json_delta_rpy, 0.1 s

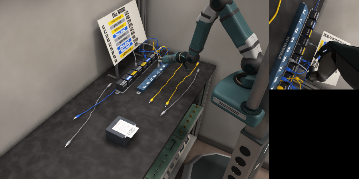R 583 62 151, 76 -45 -47, 51 86 0, 17, tips 17 24 107, 17 69 108, 6 44 74. Base. Camera -352 1096 1027, 59 -50 -63, -64 -77 0

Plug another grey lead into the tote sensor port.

{"arm": {"position": {"x": -8.4, "y": -24.8, "z": 4.8}, "rotation": {"roll": 1.1, "pitch": 1.3, "yaw": -3.0}, "grip": 0.17}}
